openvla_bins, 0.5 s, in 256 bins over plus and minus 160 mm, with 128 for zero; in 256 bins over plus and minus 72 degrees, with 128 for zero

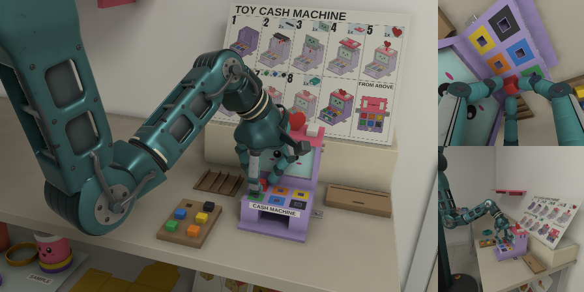R 79 62 793, 5 81 59, -98 14 -12, 27, tips 0 -22 152, 18 10 151, -19 11 152. Base. Camera 456, 3 -91 -42

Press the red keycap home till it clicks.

128 118 122 128 125 127 37 128 131 128 125 126 128 131 126 129 128 128 128
